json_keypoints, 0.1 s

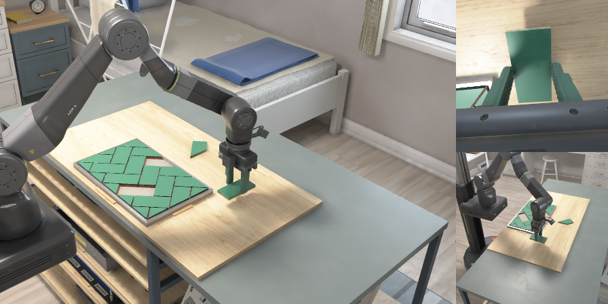R 608 -264 72, 1 0 -100, -3 -100 0, 49. Base. Camera -312 -1179 970, 59 62 -52, 73 -68 3
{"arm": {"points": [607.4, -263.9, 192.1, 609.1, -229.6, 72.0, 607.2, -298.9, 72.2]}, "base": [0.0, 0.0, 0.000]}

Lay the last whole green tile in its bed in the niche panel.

{"arm": {"points": [561.8, -216.1, 193.1, 568.2, -184.5, 73.1, 555.5, -247.5, 73.0]}, "base": [0.0, -0.2, 0.000]}
